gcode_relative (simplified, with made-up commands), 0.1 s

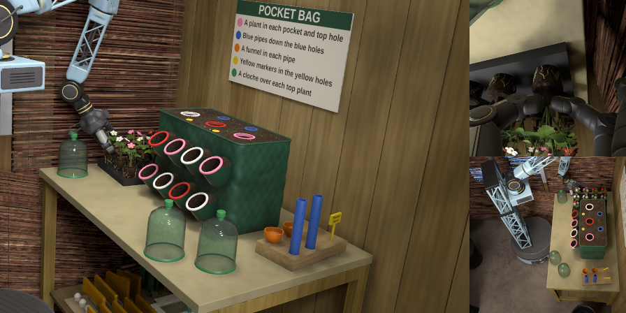R 630 22 71, 42 -39 -82, 69 73 0, 8, tips 0 -17 158, 30 107 170, 0 14 160, -30 110 168. Camera -953 -1412 682, 84 47 -27, 52 -85 11

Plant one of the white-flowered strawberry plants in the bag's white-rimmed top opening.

G91 G1 X0.0 Y0.0 Z5.9 A0.0 B0.0 C0.0 S4.6
M100 (index) 0.0 1.0 -0.1
